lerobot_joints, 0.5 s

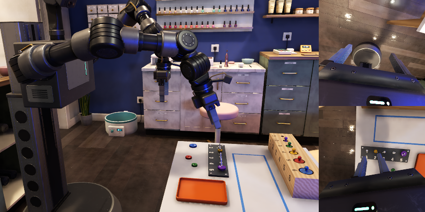R joints 109 20 -123 58 -56 21 -62, 748 -263 866, 34 10 -93, 29 -96 0, 31. L joints 129 -4 -132 92 -43 37 -172, 526 29 881, 0 0 -100, 0 -100 0, 110. Torso joints 564. Camera 713 -1145 1182, -17 94 -28, 99 17 -2
{"right_j1.pos": 109.1, "right_j2.pos": 19.7, "right_j3.pos": -123.0, "right_j4.pos": 57.7, "right_j5.pos": -56.4, "right_j6.pos": 20.6, "right_j7.pos": -61.9, "right_grip.pos": 28, "left_j1.pos": 128.8, "left_j2.pos": -4.2, "left_j3.pos": -132.1, "left_j4.pos": 92.4, "left_j5.pos": -43.3, "left_j6.pos": 37.0, "left_j7.pos": -172.5, "left_grip.pos": 100, "t1.pos": 563.7}

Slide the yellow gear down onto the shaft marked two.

{"right_j1.pos": 111.2, "right_j2.pos": 20.5, "right_j3.pos": -122.2, "right_j4.pos": 60.7, "right_j5.pos": -58.3, "right_j6.pos": 20.2, "right_j7.pos": -60.8, "right_grip.pos": 28, "left_j1.pos": 128.8, "left_j2.pos": -4.2, "left_j3.pos": -132.0, "left_j4.pos": 92.5, "left_j5.pos": -43.3, "left_j6.pos": 36.9, "left_j7.pos": -172.4, "left_grip.pos": 100, "t1.pos": 563.7}
